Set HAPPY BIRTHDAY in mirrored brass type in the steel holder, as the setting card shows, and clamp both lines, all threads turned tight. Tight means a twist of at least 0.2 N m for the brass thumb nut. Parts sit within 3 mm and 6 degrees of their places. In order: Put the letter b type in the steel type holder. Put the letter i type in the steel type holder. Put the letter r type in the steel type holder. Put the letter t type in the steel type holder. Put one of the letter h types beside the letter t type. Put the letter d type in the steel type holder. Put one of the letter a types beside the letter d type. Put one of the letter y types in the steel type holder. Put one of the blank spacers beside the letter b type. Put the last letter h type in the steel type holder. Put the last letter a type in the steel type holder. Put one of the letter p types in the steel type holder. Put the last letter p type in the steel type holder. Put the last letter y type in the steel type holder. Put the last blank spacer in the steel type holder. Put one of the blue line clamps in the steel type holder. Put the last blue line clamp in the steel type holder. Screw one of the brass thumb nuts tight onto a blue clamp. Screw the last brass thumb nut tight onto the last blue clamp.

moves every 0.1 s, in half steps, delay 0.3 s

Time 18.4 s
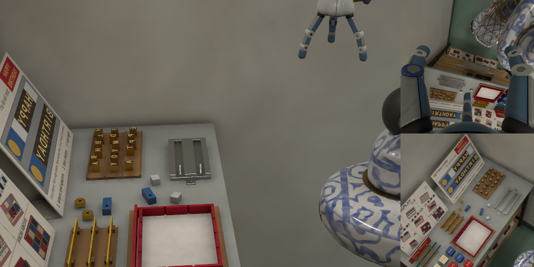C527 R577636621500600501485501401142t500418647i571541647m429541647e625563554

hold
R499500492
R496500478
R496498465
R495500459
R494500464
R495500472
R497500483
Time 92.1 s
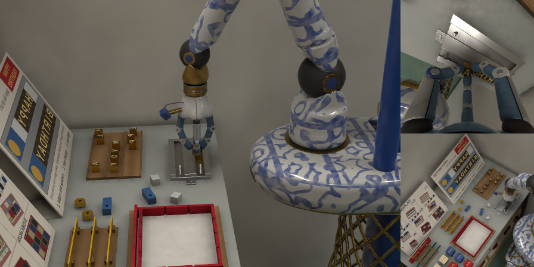C527 R496700614500600500494500600017t500485646i516509646m486509646e538568600

R500502500
hold
hold
R498506499500514500500
R500512497500526500500
R501514498500520500500
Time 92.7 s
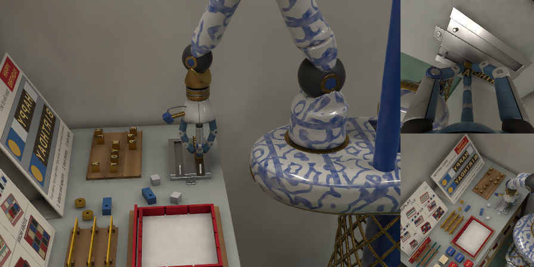C527 R496701614500600499494501600017t500485646i516509646m486509646e536569600

R503512500
R500510500
R499510502t501505498i490497495m508496496
Rt500502500i496499499m503499499
Rt500499500i501500500m499500500
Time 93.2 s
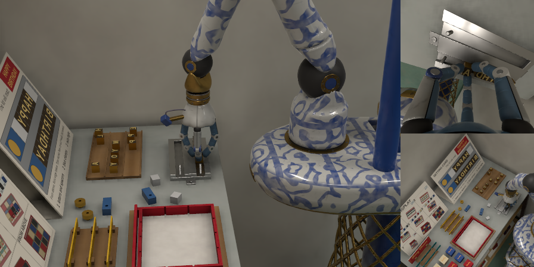C527 R496704614500600499507501600017t500485646i516509646m486509646e533570599

Ri501501500m499501500
Rt500498499i502501500m498501500
Rt500498500i502502500m498502500
Rt500495500i504503500m496503500
Rt500495500i505503500m495503500
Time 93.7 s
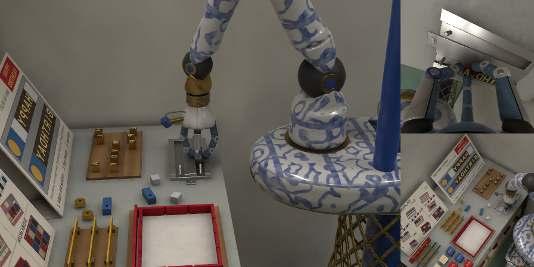C527 R496705614500600499507501600020t500484646i517509646m485509646e532571600

Ri505503501m495503501
Rt500498501m496502501
Ri503502501m496501501
R499500502500496500500t500499500m497501501
R499498504500494500500
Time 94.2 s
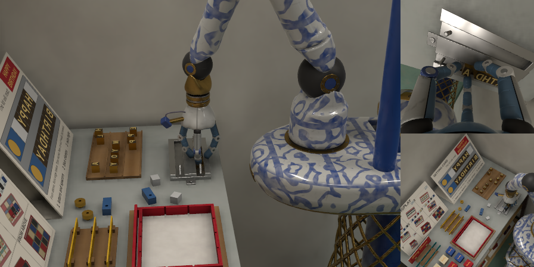C527 R496705614500600499507501600031t500478646i522512646m480512646e532571600

R499498509500492500500
R499500512500492500500i499499500m501500500
R501500513500492500500i497498500m502499500
R499500514500492500500
R499500514500492500500
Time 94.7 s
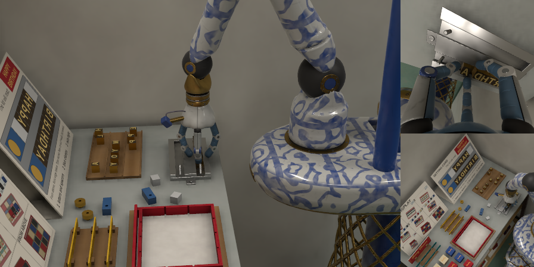C527 R496705616500600499502501600035t500477646i524514647m477513647e532571601

R499500512500492500500
R500498507
hold
hold
hold
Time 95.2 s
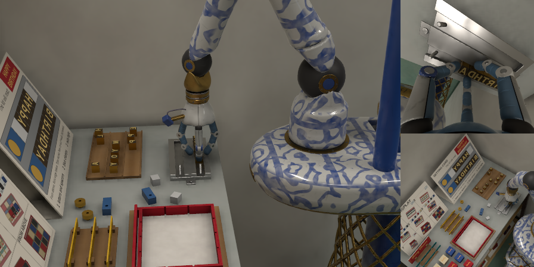C527 R496705619500600499495501600032t500476646i521512647m479512647e532571603

R500498497t500501500
R500492493
R499482494
R494472498t500502500i497499500m503498500
R482464502i497498499m504498499
R465464504t500505498i492496497m508496497
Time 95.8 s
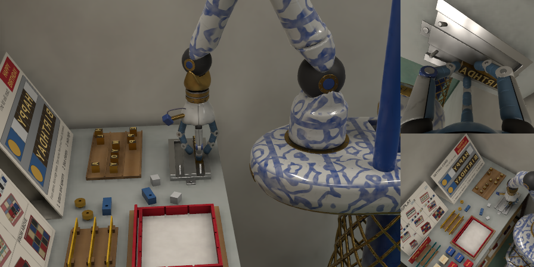C527 R496704618500600499495501600031t500477646i521512647m479512647e534570602

R441478507501502498500t500501500i499499500m501500500
R420494509501504498500t500503499i497498499m504498499
R409502511500506500500t500499501i502501501m498501501
R405502513t500501500i498499499m502499499
R402500513500504503500t500499501i502501501m498501501
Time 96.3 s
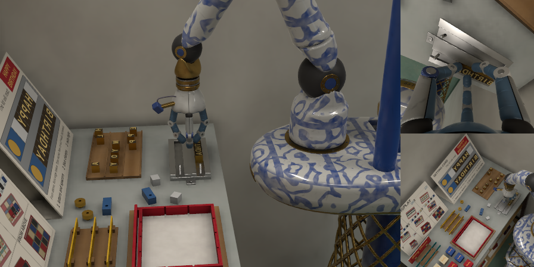C527 R483696619501600500496500600022t500480646i516509646m484509646e531571600

R401500510500504503500m498501501
R407502509499504502500
R413502511499504502500
R424502510500504503500
R437502506
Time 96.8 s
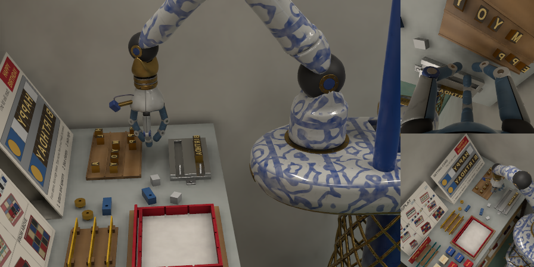C527 R456697622501600499501501600024t500480647i517510646m483510646e514582600

R452506505500502503500
R469510505
R483510503
R494508501
R500506500
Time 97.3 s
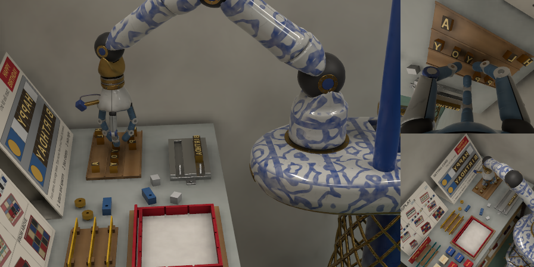C527 R440698624500600499503501600024t500480647i517510646m483510647e505592601

R500504500500500500500
R500500500
hold
hold
hold
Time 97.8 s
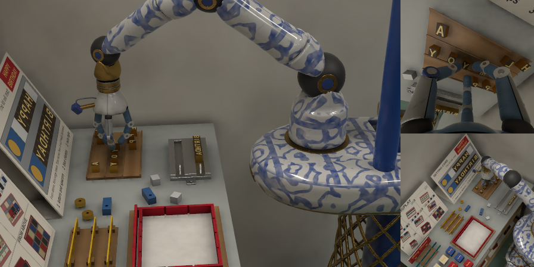C527 R439700624500600499503501600024t500480647i517510646m483510647e504593601

R503510500
R504518501
R504520501
R503520500
R500518500
R500514500
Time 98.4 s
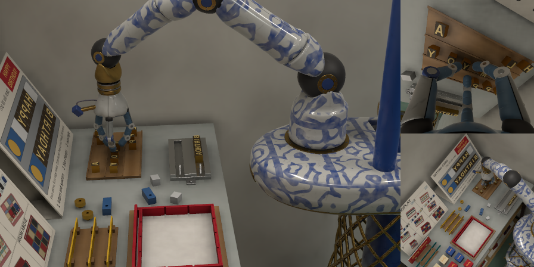C527 R440702625500600499503501600024t500480647i517510646m483510647e503594601

hold
hold
R500500500t500503500i498499500m502499500
Rt500505500i496498500m504497500
Rt500505500
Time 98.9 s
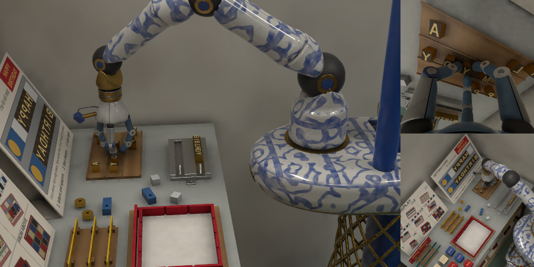C527 R440706624500600499503501600024t500480647i517510646m483510647e502595601

Rt500500499i500500501m505497500
Rt500503498i496498498m504498498
Rt500507496i492495495m508496495
hold
Rm505496497
Rt500504499i496496498m502498499
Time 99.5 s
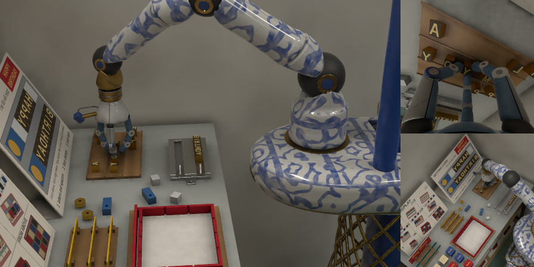C527 R440706624500600499503501600019t500482646i516509647m486508647e502595601

Rt500505499i495495498m503498499
Rt500505498
R500496500
R502482501
R504468501
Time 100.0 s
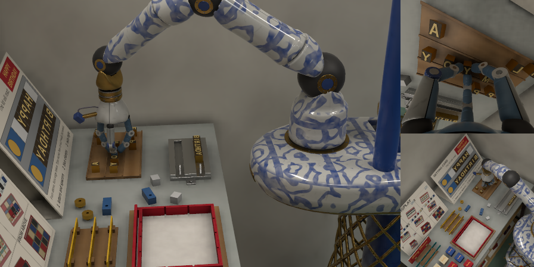C527 R440706624500600499503501600014t500484646i514509646m489507645e502596601

R515456496500498500500e521474488
R529454491
R552468486500498500500t500506498i495494497m504497498
R577488482500496500500t500507497i494493496m505496497
R592500478i493493495
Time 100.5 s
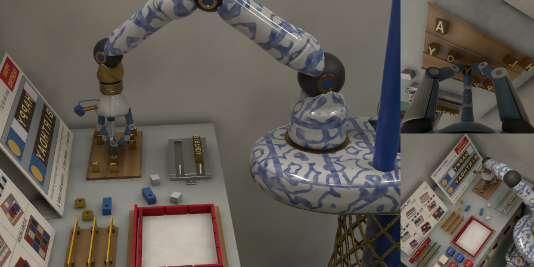C527 R444697624500600499502501600014t500484646i514509646m489507645e507589599

R598502477500496497500t500508496i492493495m506496496
R601502476500494497500
R602502475m505496497
R599502475500496497500
R594502476500496497500
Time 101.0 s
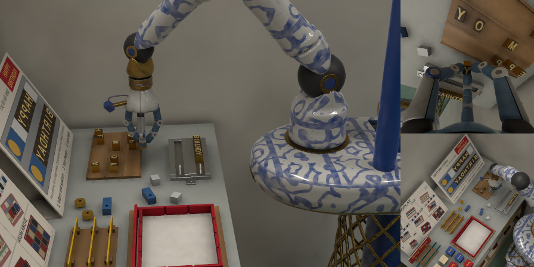C527 R466696618499600499499501600013t500484646i514508646m490506644e523576597

R581504480500496497500
R569506483
R547514489t500506497i494493496m503497498
R527520493t500507497i493493496m504496498
R512516497500498500500i494493496m502497498
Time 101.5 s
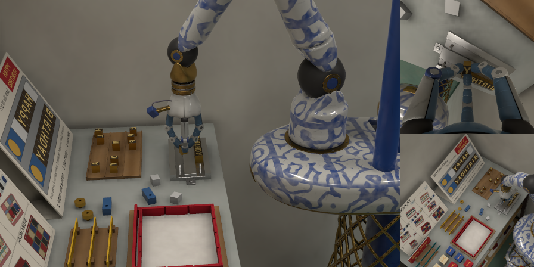C527 R491697612500600499495501600013t500484646i514508646m490506644e538568598

R503510500500498500500t500506497i495495497m501498499
R500506500
hold
Rt500506498
hold
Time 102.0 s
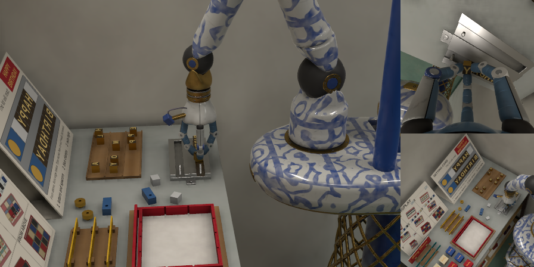C527 R497701611500600500494500600014t500484646i514508646m490506645e537569598

hold
R501502498500516500500
R504504495500530500500
R503504492500534500500
R502504494500534500500t500507496i494493496m503497498
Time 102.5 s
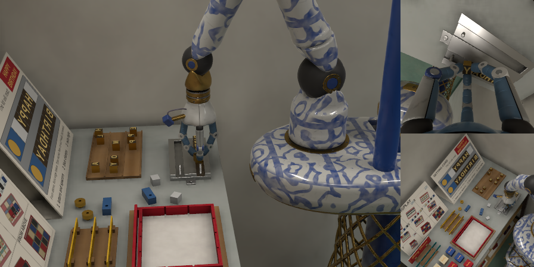C527 R496701611500600499496501600014t500484646i514508646m490506645e537569598

R504504495500534500500t500508496i493492496m504497498
R504504495500532500500t500509496i492492495m505496497
R502506497500520500500
R501510498500508500500t500507497i493493496m502498499
R500512500500504500500t500506498i495494497m500499500
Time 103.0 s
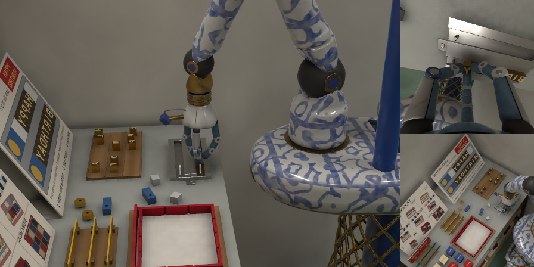C527 R497702609500600500528500596013t500484646i514508646m490506644e536569595

R500510500
Rt500506497
R500502500t500507497m502499499
Rt500508496i494494496m503498498
Rt500509496i493493496m504497498
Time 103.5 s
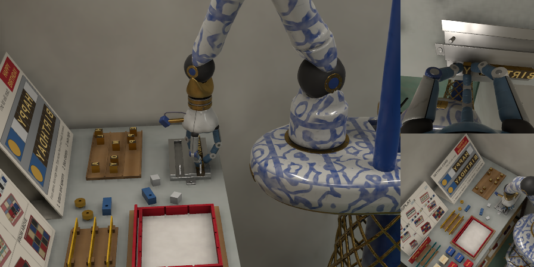C527 R498705609500600500536500593014t500484647i514507646m489506645e534570594

Rm504497498
Rt500506497i494494497m503498498
Rt500502499i498498499m501499499
R500502503t500499500i501500500m499500500
Rt500499500i501501500m499501500
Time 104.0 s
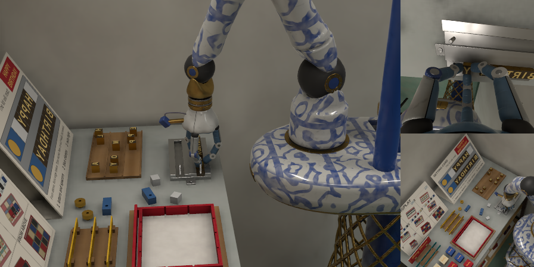C527 R498705609500600500535500594013t500484646i514507645m490506645e534570594

Rt500498500i502502500m498502500
Ri503503500m498502500
Rt500494500i507505501m494504501
Rt500493500i509507502m493504502
Rt500493500i511509503m493504502
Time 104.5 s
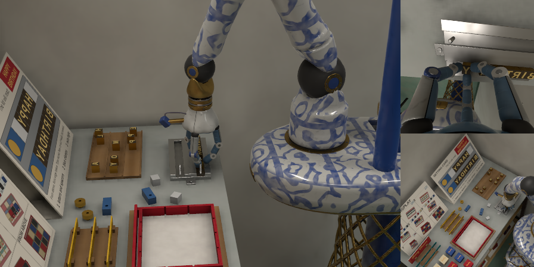C527 R498705609500600500536500593016t500481647i514506644m488507644e534570595

Rt500493501i512510504
R500500500500498500500i512511504
R500500503498488499500i513512504m498501500
R501500506498478499500i509510503
R500498510500476500500
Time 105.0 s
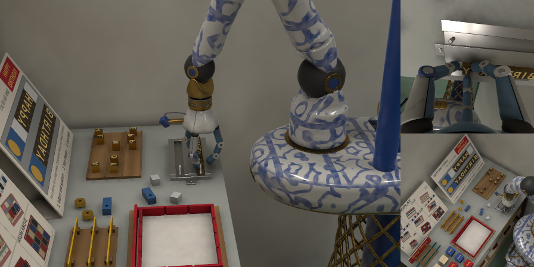C527 R497705609500600500535500594029t500474646i518508644m480511646e534570594

R501500513500478500500t500501500i500500499m501500500
R498500513500478500500t500506498i493494497m505497498
R498500513500478500500t500509497i488491495m510494496
R497500515500480500500t500508497i488493496
R497498515500480500500t500506498i491495497m507496497
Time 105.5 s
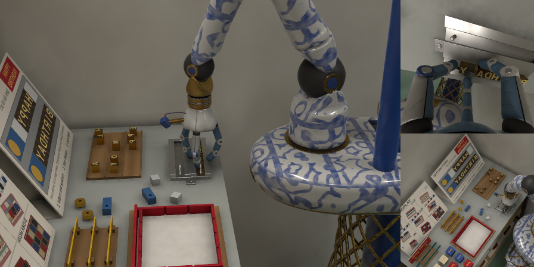C527 R497705612500600499515501599038t500473647i527516647m480512646e533570597

R497498515500480500500t500501500i497499500m502500500
R497500515500482500500t500498501i501502501m501503501
R497500510500490500500t500498501i502503502m500504501
Rt500497502i503504503m494507503
Rm493507502
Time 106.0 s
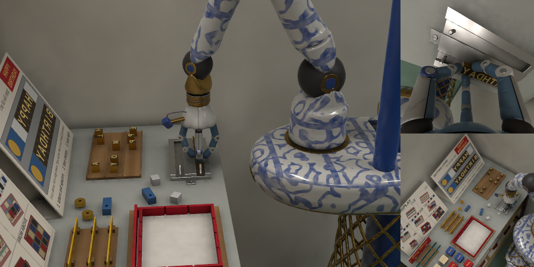C527 R496705615500600499496501600023t500478645i518509644m484506644e532570600

Ri502501501
R500500500m498501500
R501500496
R501500491
R501500491t500501499
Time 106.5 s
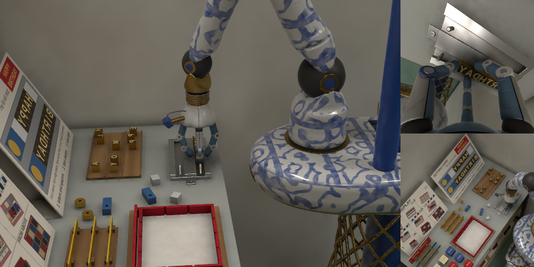C527 R496705616500600499495501600035t500474647i521512647m478513647e532570601

R500500493
R499494494
R501488496
R501476496
R497466490
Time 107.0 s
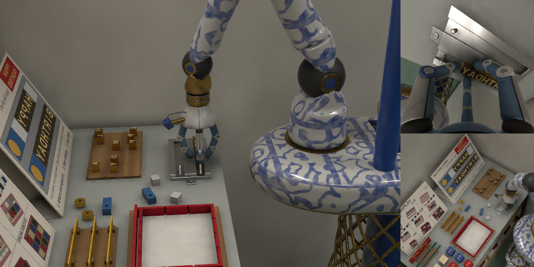C527 R496704614500600499495501600034t500476646i522512647m478513647e533570599

R487472466500510500500
R478484442501520498500
R467494422501528498500
R464500410500532500500
R463502404499534502500
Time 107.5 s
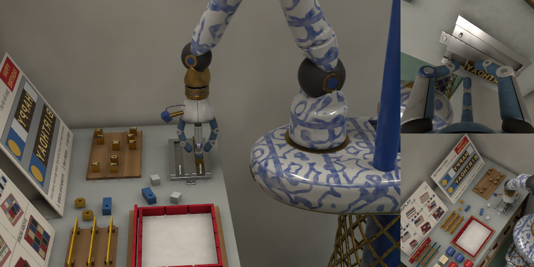C527 R494698606500600500502500600034t500476646i522512647m478513647e539568596

R464502406499534502500
R468502418497528500500
R473504431497522500500
R481508452499516502500
R488512469500512500500
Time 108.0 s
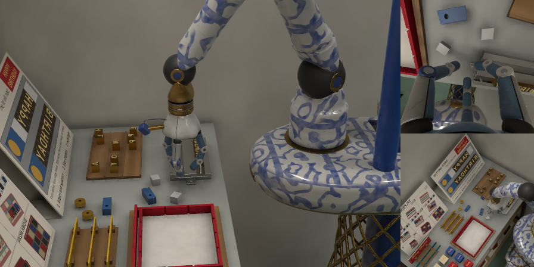C527 R484698581500600500532500595034t500475646i522512647m478513647e535572582

R493512485
R498510496
R500506500
R500502500499500502500
hold
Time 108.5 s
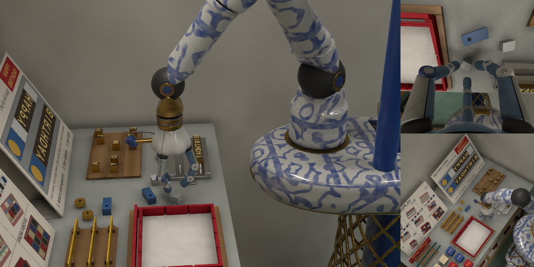C527 R481701573500600500541500591034t500475646i522512647m478513647e533576576

hold
R506508499500496500500
R508518499500494500500
R506522499500496500500
R504520498500498500500
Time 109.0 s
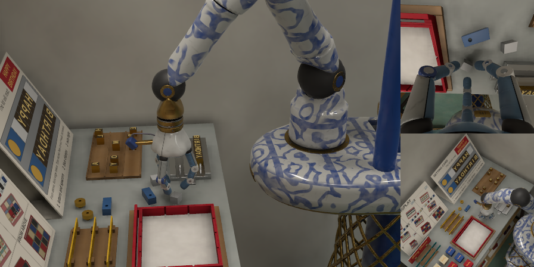C527 R481703573500600499540501592034t500475646i522512647m478513647e532576576

R503516500500498500500
R500514500
hold
hold
Rt500502500i498499500m502499500
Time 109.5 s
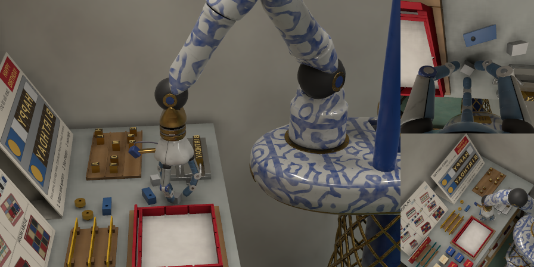C527 R482708573500600500538500593034t500475646i522512647m478513647e529578575

Rt500504500i496498500m504497500
Rt500504500i496498500
Rt500504500i496498500m504497500
Rt500504500i496498500m505498500
Rt500504500i496498500m505498500
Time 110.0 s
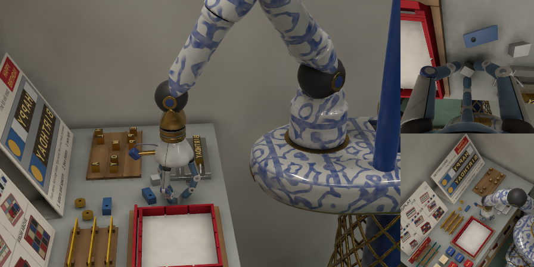C527 R482708573500600499538500593026t500479646i518510647m481510647e529578575

Rt500504500i499500500m501500500
Rt500502499i496498498m504498498
Rt500505497i491495495m509495495
Rt500507496i488493493m513493493
Rm512494494
Ri489495495
